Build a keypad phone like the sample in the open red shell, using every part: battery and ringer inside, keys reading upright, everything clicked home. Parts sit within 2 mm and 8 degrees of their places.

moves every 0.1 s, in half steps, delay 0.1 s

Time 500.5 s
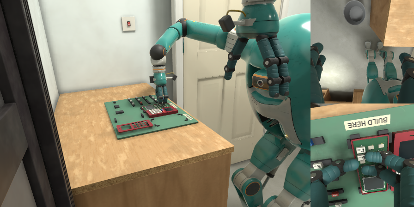C520 R503580483501600493524493403007t500486630i512513632m488506629e538497548 L550526359501600500469500595126t500575645i512426647m488426647e604481310

Ri500500499m500506501
hold
R500498500t500501500
R500492500
R504484492504500502500m500501500
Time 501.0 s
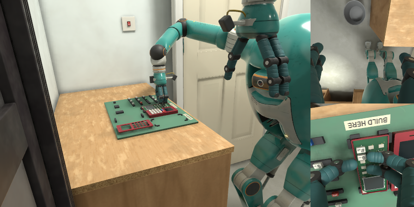C520 R503580483501600493524493403013t500484630i512514631m488514630e538497548 L550526359501600500469500595126t500575645i512426647m488426647e604481310

R512482479511500502500e483486480
R514488478511500502500
R509494489
hold
hold
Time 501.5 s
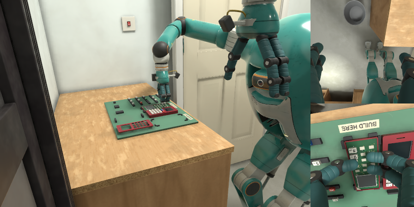C520 R505576480500600499524499403012t500485630i512514631m488515630e536495545 L550526359501600500469500595126t500575645i512426647m488426647e604481310

hold
R499510498
R499518498
R500518500
R500516500
